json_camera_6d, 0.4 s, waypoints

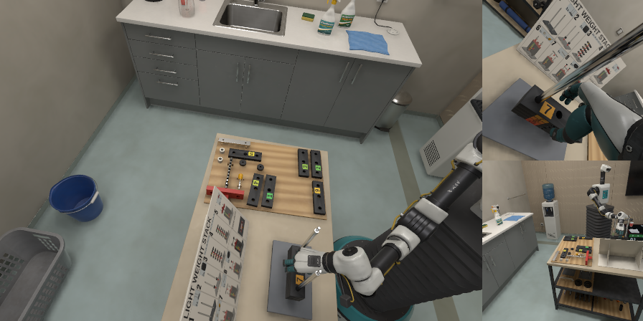R 200 380 878, -9 50 86, -98 -19 1, 61, tips 15 9 125, 24 84 125, 6 85 126, -10 41 63, -22 40 57. Base. Camera 1048, 7 -59 -80
{"arm": {"position": [0.200, 0.380, 0.878], "rotation": [-0.165, 0.843, -0.513, -0.982, -0.188, 0.006], "gripper": 0.061, "thumb": [0.015, 0.009, 0.125], "index": [0.024, 0.084, 0.125], "middle": [0.006, 0.085, 0.126], "ring": [-0.010, 0.041, 0.063], "little": [-0.022, 0.040, 0.057]}, "base": [0.000, 0.000, 0.000]}

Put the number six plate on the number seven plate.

{"arm": {"position": [0.233, 0.364, 0.843], "rotation": [0.026, 0.859, -0.511, -1.000, 0.019, -0.018], "gripper": 0.059, "thumb": [0.016, 0.009, 0.125], "index": [0.024, 0.083, 0.125], "middle": [0.006, 0.083, 0.125], "ring": [-0.010, 0.040, 0.066], "little": [-0.021, 0.039, 0.060]}, "base": [0.000, 0.000, 0.000]}
